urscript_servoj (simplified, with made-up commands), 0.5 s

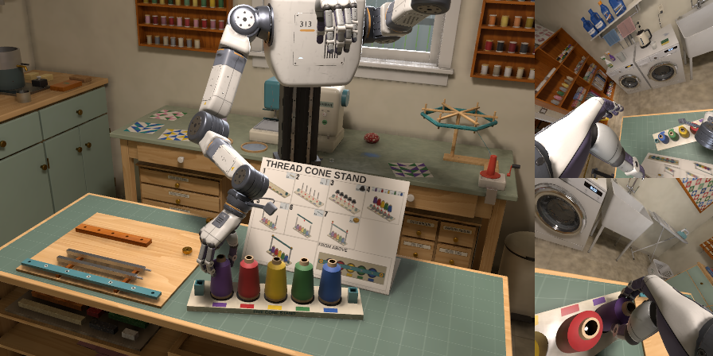R joints 26 22 -28 72 -6 -80 81, 598 -342 100, 0 0 -100, 51 -86 0, 39, tips 15 18 124, 24 73 126, 6 71 125, -10 43 56, -22 42 51. L joints 111 2 -77 78 72 -98 73, 557 -96 635, 0 0 -100, -100 0 0, 96, tips 15 12 123, 21 -106 124, 4 -106 125, -13 -107 122, -28 -104 102. Torso joints 925. Base. Camera 1734 -419 840, -90 15 -40, 16 99 2
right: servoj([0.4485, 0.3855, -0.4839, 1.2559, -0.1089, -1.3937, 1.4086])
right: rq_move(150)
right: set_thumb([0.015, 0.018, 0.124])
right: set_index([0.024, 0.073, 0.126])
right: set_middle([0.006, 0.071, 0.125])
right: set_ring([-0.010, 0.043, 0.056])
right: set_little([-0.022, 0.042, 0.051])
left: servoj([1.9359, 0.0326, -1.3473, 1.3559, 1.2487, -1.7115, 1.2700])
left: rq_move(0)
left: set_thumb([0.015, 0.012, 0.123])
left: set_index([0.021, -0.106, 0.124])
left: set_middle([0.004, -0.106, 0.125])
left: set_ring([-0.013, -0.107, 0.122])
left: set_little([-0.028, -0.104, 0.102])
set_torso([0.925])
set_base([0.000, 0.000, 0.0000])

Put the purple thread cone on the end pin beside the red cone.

right: servoj([0.4488, 0.3939, -0.4757, 1.2937, -0.1018, -1.4269, 1.3948])
right: rq_move(111)
right: set_thumb([0.015, 0.009, 0.125])
right: set_index([0.024, 0.082, 0.126])
right: set_middle([0.006, 0.081, 0.126])
right: set_ring([-0.010, 0.042, 0.057])
right: set_little([-0.021, 0.041, 0.051])
left: servoj([1.9360, 0.0330, -1.3471, 1.3571, 1.2489, -1.7120, 1.2707])
set_base([0.000, 0.000, 0.0002])
